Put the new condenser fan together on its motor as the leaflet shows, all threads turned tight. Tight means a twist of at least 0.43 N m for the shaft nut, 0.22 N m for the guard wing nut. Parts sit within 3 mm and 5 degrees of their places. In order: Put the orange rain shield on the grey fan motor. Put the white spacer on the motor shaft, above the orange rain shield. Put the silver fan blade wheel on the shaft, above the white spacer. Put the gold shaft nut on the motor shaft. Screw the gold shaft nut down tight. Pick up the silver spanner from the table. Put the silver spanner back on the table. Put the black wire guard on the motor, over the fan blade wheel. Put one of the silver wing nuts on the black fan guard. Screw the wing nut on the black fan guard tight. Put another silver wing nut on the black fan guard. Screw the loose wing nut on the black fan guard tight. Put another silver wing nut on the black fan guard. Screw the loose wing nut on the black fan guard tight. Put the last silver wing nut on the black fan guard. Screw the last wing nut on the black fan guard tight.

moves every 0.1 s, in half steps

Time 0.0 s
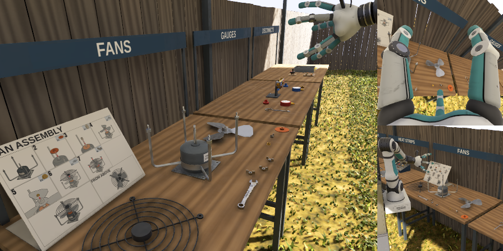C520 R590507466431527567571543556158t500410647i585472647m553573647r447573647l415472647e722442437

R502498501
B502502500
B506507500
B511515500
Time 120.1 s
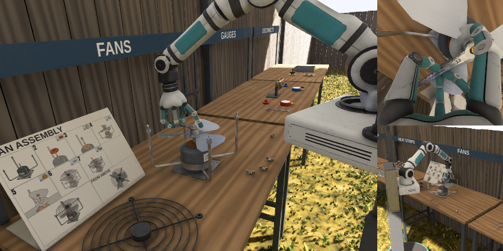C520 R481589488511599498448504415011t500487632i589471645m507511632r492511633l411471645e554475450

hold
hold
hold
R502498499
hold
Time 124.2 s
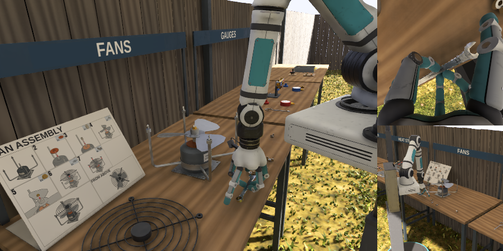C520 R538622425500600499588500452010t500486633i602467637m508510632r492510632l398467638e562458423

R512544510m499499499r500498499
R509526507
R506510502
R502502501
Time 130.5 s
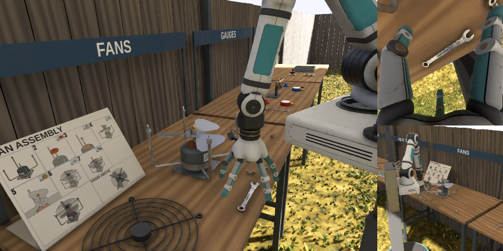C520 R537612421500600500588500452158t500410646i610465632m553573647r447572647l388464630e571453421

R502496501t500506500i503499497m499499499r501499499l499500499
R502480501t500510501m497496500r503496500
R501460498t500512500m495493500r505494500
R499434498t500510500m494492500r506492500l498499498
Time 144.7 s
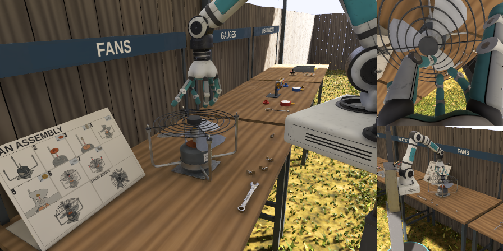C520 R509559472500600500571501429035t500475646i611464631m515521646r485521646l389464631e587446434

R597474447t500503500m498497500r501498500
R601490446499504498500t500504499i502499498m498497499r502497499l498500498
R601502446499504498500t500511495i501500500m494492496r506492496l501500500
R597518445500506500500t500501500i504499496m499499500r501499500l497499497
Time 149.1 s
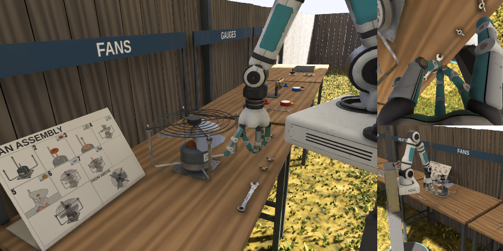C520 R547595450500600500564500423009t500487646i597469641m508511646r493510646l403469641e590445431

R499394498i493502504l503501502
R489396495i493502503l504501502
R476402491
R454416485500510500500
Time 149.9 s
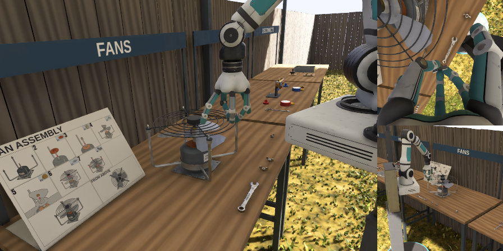C520 R525566442500600500542500409009t500487646i589471645m507511646r493510646l410471645e605441422

R407504467500544500500
R425514472500534500500
R442520477499524502500
R466524488499514502500
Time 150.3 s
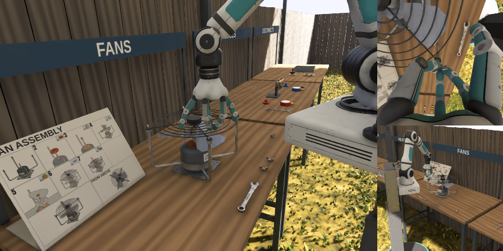C520 R510570436501600500520500402009t500487646i589471645m507511646r493510646l410471645e590444424

R487522496499506502500
R501512498
hold
R504498499499500502500
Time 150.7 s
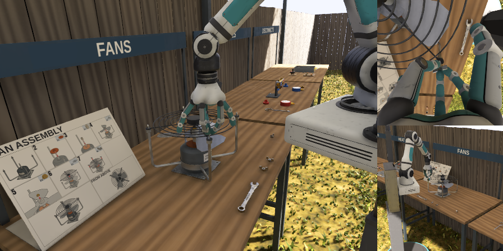C520 R509572436500600500519500402009t500487646i589471645m507511646r493510646l410471645e587445424

hold
R502500501
R502502501
R502506501
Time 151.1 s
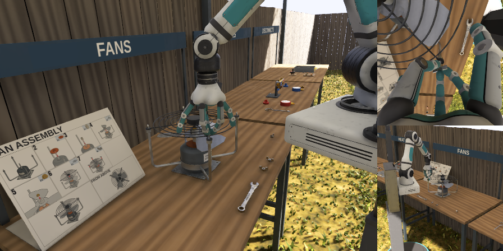C520 R509573436500600500519500402009t500487646i589471645m507511646r493510646l410471645e587445424

R504506501
R504504501t500504498r504495497l501500500
R502504501
R502506501
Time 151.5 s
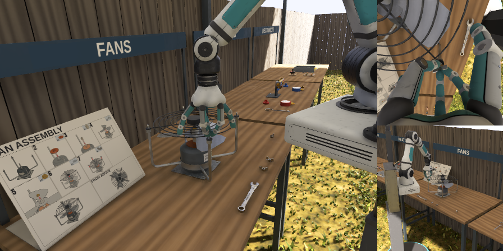C520 R509575436500600500519500402009t500487646i589471645m507511646r493510646l411471645e586445424

Rt500503499i501500500r503496498l499500500
Rt500502499i503499499m498498498r502497498l496499499
Ri505498498l495498498
Ri505498498m498498499l495498498
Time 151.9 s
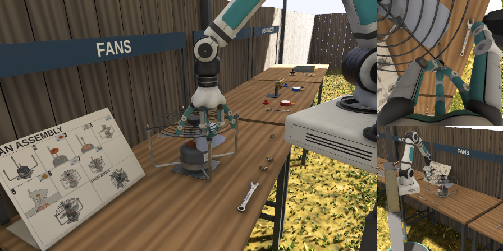C520 R509575436500600500519500402010t500486646i592470644m507510645r493509646l407470644e585446424

Rt500504498i504499498l496499498
R502502501
R502504501
R502504499
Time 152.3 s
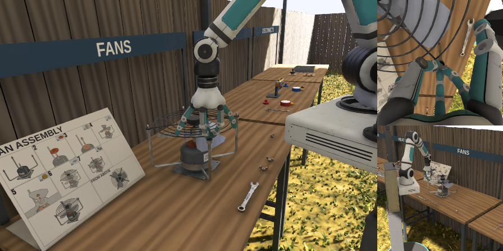C520 R509576436500600500519500402010t500487646i595469642m507511646r493510646l404469642e585446424

R502504499t500502499i501500499m499498499r502498499
R504502501t500501500i501500500m499499500r501499500
Rt500499500i499500500m500500499r499500500
Ri499500501m500501500
Rt500498500m501501500r499501500
Rm501501500r500501500
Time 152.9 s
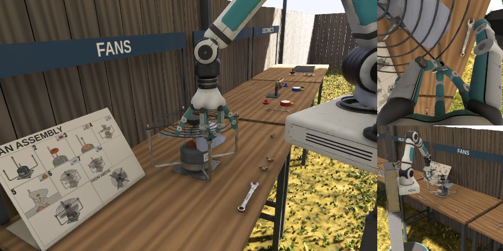C520 R509576436500600500519500402013t500485646i595469642m508512646r491511647l404469642e584446424

Rt500497500m503503500r498503500
Rt500493500i506498496m505505500r496506500l495498497
Rt500492500i511496492m506507500r495508500l489496492
Rt500492500i512496491l488496491
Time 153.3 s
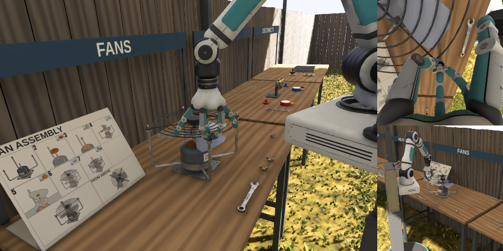C520 R509576436500600500519500402026t500478646i601467638m512517646r488517646l398467638e584446424

Rt500494500i511496491l490497492
Rt500498500i508498494l492498494
R505498497r499501500
R517494490500506500500i504499497l497499497
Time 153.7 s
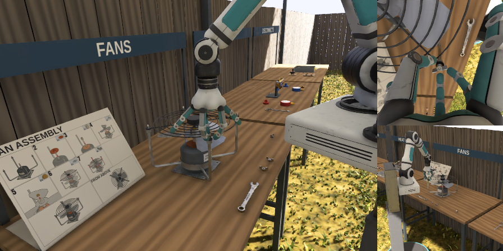C520 R509576436500600500518500402033t500475646i611464630m514519646r486519646l388464630e585446424

R528492483500510500500
R528494475500516500500
R520496468500520500500
R502498463500522500500t500501500
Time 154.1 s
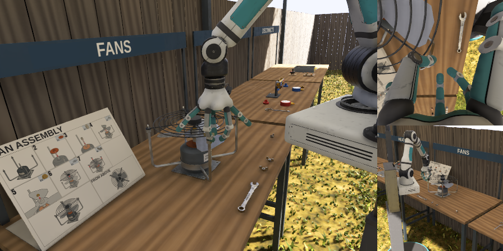C520 R514575430500600500506500400034t500473647i613463629m514519646r486520646l388464629e589444423

R484498462500524500500t500502500
R468500474500524500500l499500500
R457500490500524500500t500505499
R457498513499524502500
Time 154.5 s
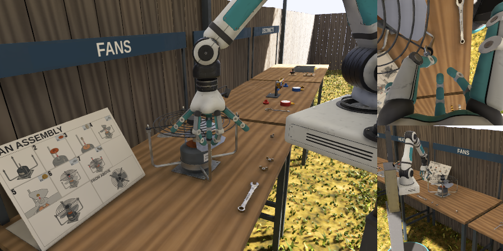C520 R507576426500600501487501401032t500477646i613463629m514519646r486520646l387464629e584446421

R464498531499524502500
R485498544499524502500
R508500546500524500500
R528500533500524500500t500496501
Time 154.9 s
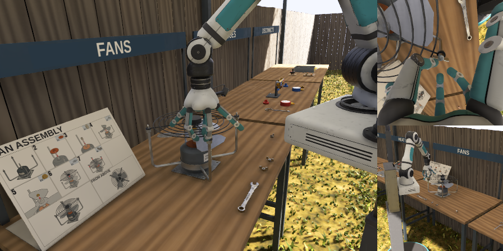C520 R504575433500600500472500404029t500481645i613463629m514519646r486520646l387464629e582447423

R540500514500524500500t500494502
R538500490500526500500t500494502
R529498473500526500500t500494502
R509498461500524500500
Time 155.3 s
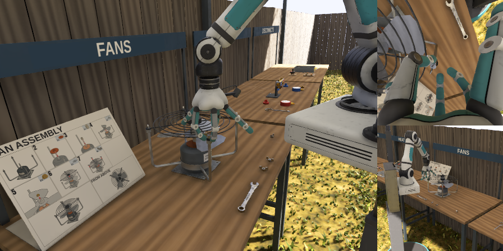C520 R510576431500600500453500412035t500472648i613463629m514519646r486520646l387464629e586445423

R489498459500524500500
R470500475500526500500t500502499
R459500492498526499500t500504499
R458498515498524501500t500506498
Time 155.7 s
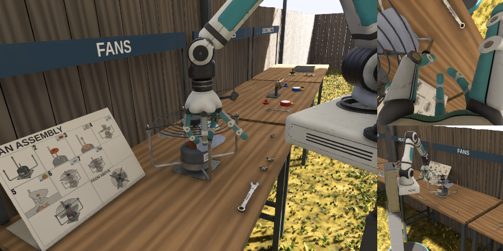C520 R504576427501600500437501423035t500471648i613463629m514519646r486520646l387464629e582447422

R465498534499524502500t500506498
R486498548499524502500t500505499
R508500550500524500500
R529500537500524500500t500498501
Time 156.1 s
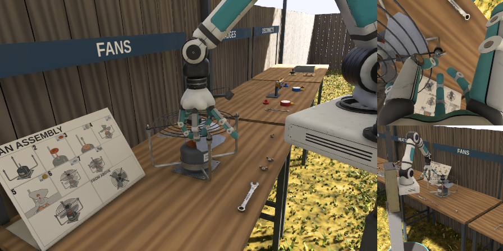C520 R501576436500600500424500435029t500481645i613463629m514519646r486520646l387464629e579448424

R541500518500524500500
R541500493500524500500t500494502
R532500474502524501500t500493503
R512500464502524501500t500493502
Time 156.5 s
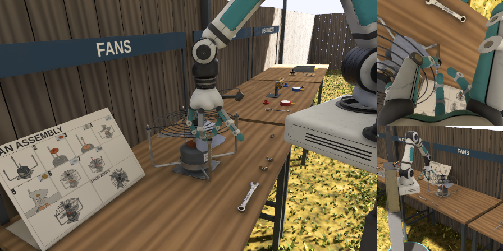C520 R507576435500600500414500448032t500476646i613463629m514519646r486520646l387464629e584446424

R492498462500524500500t500496501
R472498475498524499500
R460498495500524500500t500502500
R460498518499526502500t500504499
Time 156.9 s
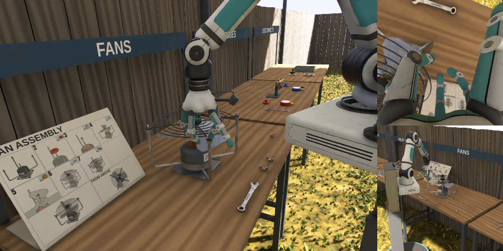C520 R501576430501600501406501467036t500470649i613463629m514519646r486520646l387464629e580448423

R471498535499526502500t500506498
R492498548499524502500t500506498
R510498553500522500500t500504499
R531500538500524500500t500501500
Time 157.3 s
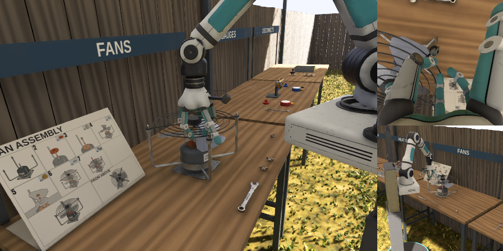C520 R500576438500600500401500485030t500479645i613463629m514519646r486520646l387464629e578449425

R544500519500524500500t500498501
R542500498502522501500
R532500482502520501500t500494502
R518500474500518500500
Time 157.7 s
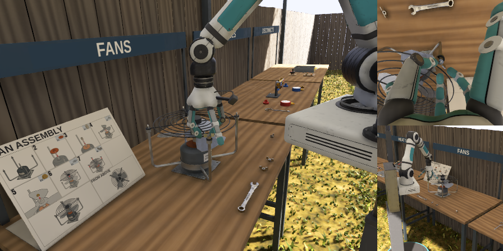C520 R506576438500600501400500501030t500479645i613463629m514519646r486520646l387464629e583447425

R509500477500514500500t500493502
R503498484500508500500t500495502
R502498492
hold
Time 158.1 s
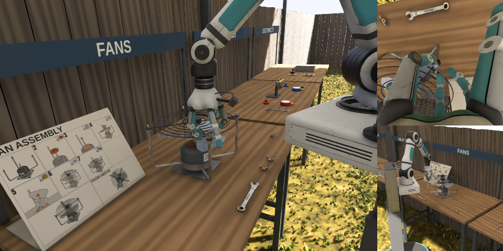C520 R507576435500600500400500506035t500472648i613463629m514519646r486520646l387464629e583447424

Rt500501500
R502498499t500502500
R498498491500508500500
R490498483500514500500t500503499
R477500487500518500500
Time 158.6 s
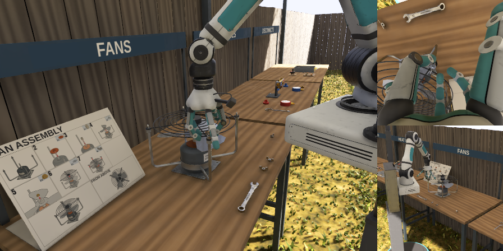C520 R505576433500600501401500513034t500473648i613463629m514519646r486520646l387464629e582447424

R467500499499522502500t500504498
R468498518499524502500t500504498
R475498535500524500500t500505498
R494498544500524500500
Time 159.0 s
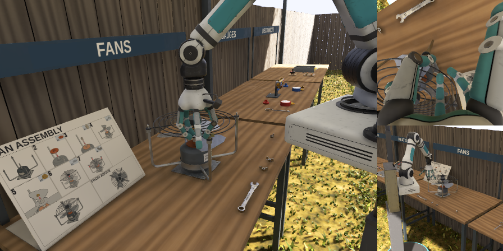C520 R499576437501600500405500530034t500474647i613463629m514519646r486520646l387464629e577449425

R514498546499524502500t500506497
R534498535499524502500t500504498
R544498519500524500500
R544498500501520498500t500498501
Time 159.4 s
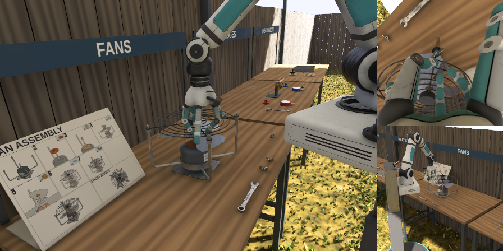C520 R504576443500600500412500547029t500482644i613463629m514519646r486520646l387464629e581448427

R535500487501520498500t500496502
R522500481500528500500t500494503
R514500481500542500500t500493503
R508500486500568500500t500492504
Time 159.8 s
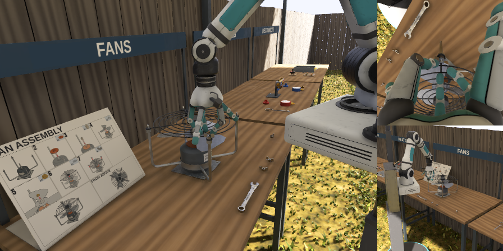C520 R508576441501600500426500568028t500483643i613463629m514519646r486520646l387464629e584446426

R506500487500592500500t500489505
R501500488502602501500t500488505
R496500486501600502500t500487505
R491500489501592502500t500485506
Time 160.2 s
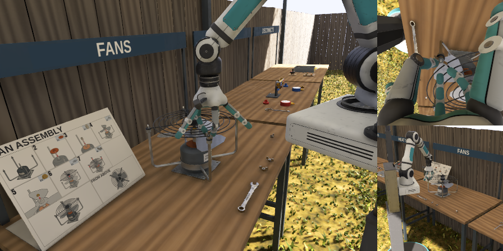C520 R511576440501600500488500599029t500481644i613463629m514519646r486520646l387464629e585446425

R488500492499580502500t500485506
R487500496499568502500t500485506
R484500497501556502500t500484506
R482500499501536502500t500483506
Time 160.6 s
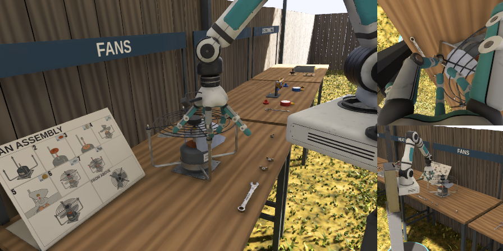C520 R512576439502600499531500595030t500480645i613463629m514519646r486520646l387464629e585446425

Rt500482506
R477500502501506504500
Rt500481506
Rt500480506
Rt500480506
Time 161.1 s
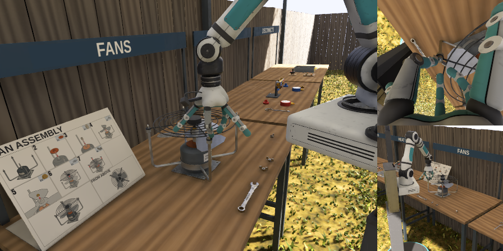C520 R512576439502600499533500594030t500479645i613463629m514519646r486520646l387464629e585446425

R487502496t500479506
R500500492t500479506
R503488490t500478506
R500474494t500490503r501499500
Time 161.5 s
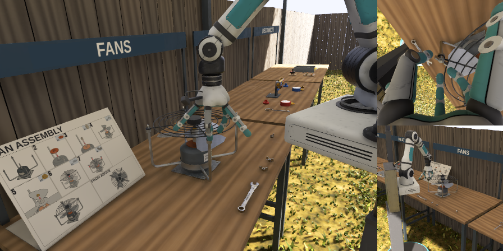C520 R512574438500600499534500594043t500459651i613463629m514519646r486520646l387464629e587445425

R510464503502496501500t500512497
R523462515502486501500t500520494i498500502m498497499r503497499l502500502
R546468530500468500500t500512496i499500500m499499500r501499500l500499500
R563476541500448500500t500506498r501499500
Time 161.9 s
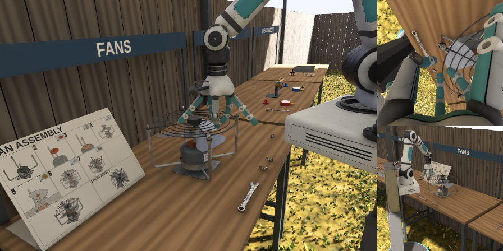C520 R518568442500600500518500598029t500476646i611464631m513518646r487518646l388463630e595442424

R575484551500434500500t500505498i499501501m498498499r502497499l501501501
R581490552500424500500t500499500i503499497m501501500r499500500l500500499
R581494552501418498500t500500501i502499498m500500501
R575498551501416498500i504499496l497499497
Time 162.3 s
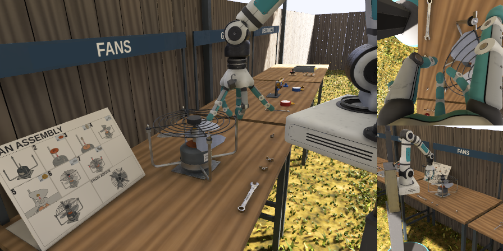C520 R535566453500600500463500593029t500477646i609464632m513518646r487517646l391464632e608440423

R572502548501416498500i504499496l498499498
R570506547500418500500i504499496r500501500
R566512544500420500500i502499498l496499496
R564518544502420499500
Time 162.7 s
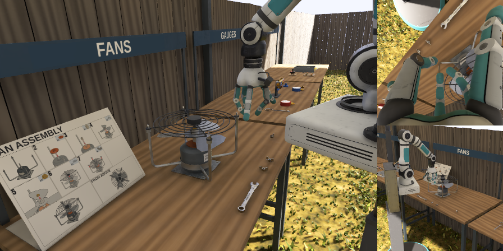C520 R549568462500600499417500556029t500478647i609465633m513518647r487518646l390464632e615440421

R559530540502418499500
R556540537500416500500i504499496
R547556532500414500500l497499497
R535578523502408499500
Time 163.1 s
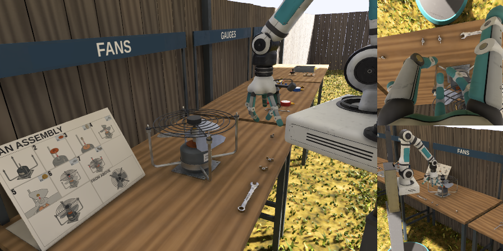C520 R560578470499600499400499497029t500478647i609465632m513518647r487518646l389464631e612440423

R519598512502402499500
R509608505500404500500
R502612499500412500500
R505610491502426501500
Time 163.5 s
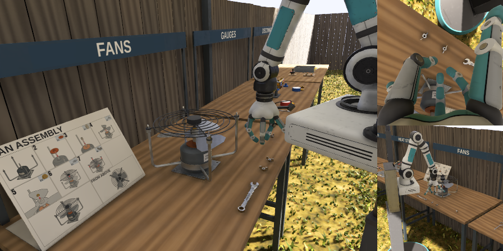C520 R561601470501600499424500435029t500478647i609465632m513518647r487518646l388464630e595445440

R507602483502448501500
R508586479501476502500
R507566481
R506544485
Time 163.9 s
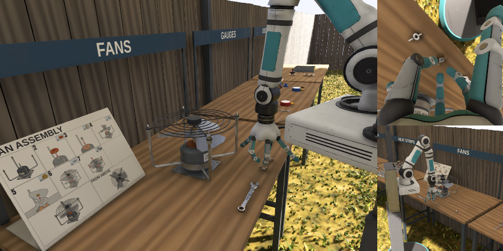C520 R562619467500600500436500424029t500478647i609465632m513518647r487518646l388464630e579455452

R505526491
R503510497500500500500
hold
hold
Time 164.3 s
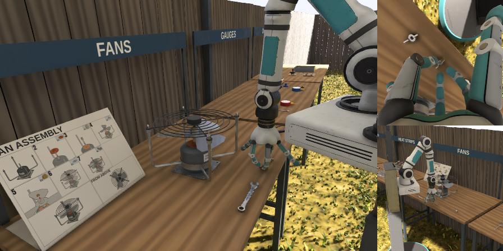C520 R562621466500600500436500424029t500478647i609465632m513518647r487518646l388464630e576458455

R502506501
R502512501
R502520501
R504524499t500502500m499498500r501499501l499500499
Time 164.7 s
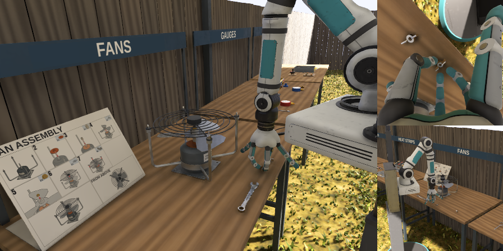C520 R562624466500600500436500424029t500478647i609465632m513518647r487518646l388464630e574460456

R504520499t500506500m496495500r503496501
R502510501r505494500
Rt500506500m496495500r504495500l498499498
R502500499t500506499m496495499r504495499
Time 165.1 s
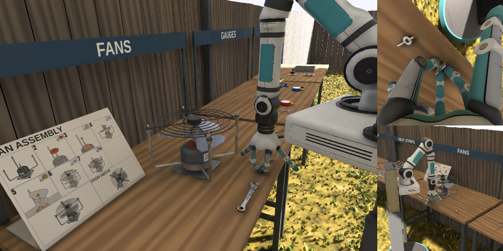C520 R562627466500600500435500424016t500484647i609465632m509513647r491513647l389464631e572463458

Rt500502499i503499497m499498499r501498499
Rt500505498i502499498m497496498r503496498l500500499
R502496501t500506497i498500502m496495497r504495497l504501504
R501480504i495501504l507502506
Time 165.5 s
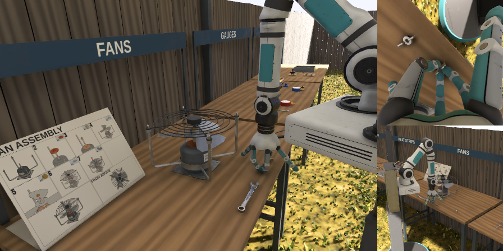C520 R562626466500600500435500424010t500487646i608465633m507510646r492511646l392465633e572463458

R499460510i494502505l507502506
R499436516i494502505l506502505
R498418520i495502504l505502504
R497402516
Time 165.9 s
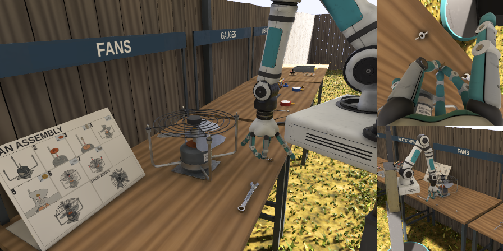C520 R561612470500600500435500424010t500487646i602467639m507510646r492511646l398467639e582453451

R499392512
R500388506
R501388504
R494390505
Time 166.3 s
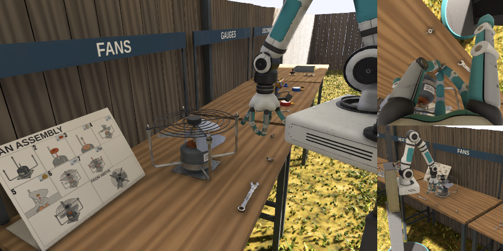C520 R561588471500600500435500424010t500487646i601467640m507510646r492511646l399467639e601442434

R482394512
R461406526500496500500
R440424541498492499500
R422446555498480499500
